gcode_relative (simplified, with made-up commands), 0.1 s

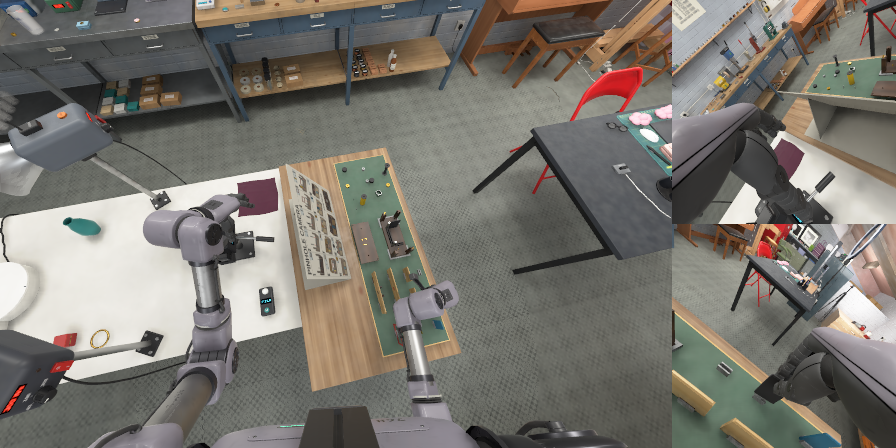R 267 -362 94, 1 -5 -100, 27 -96 6, 0, tips 15 40 125, 21 53 127, 5 54 125, -11 40 62, -27 38 56. L 480 270 319, 0 0 -100, -94 34 0, 96, tips 15 12 123, 26 -105 124, 5 -106 125, -16 -106 122, -40 -102 103. Base. Head -3 69. Camera 216 -3 939, 36 -2 -93, -5 -100 0

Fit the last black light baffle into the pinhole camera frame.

T1 G91 G1 X1.2 Y-0.1 Z20.3 A-0.5 B0.0 C0.5 S0.0
T1 M100 (little) -0.1 0.0 -1.6
